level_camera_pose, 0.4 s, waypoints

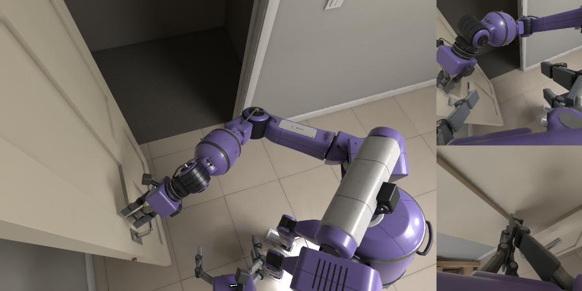R -221 842 152, -77 54 -34, 14 66 73, 0. L 59 752 63, -5 58 82, 100 -2 7, 128. Camera 1988, 4 90 43, 100 -5 0
R445710288423554466514566573000 L515688266495558582600498507128

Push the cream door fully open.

R431710283422553468513565575000 L515688266495557582600498507128
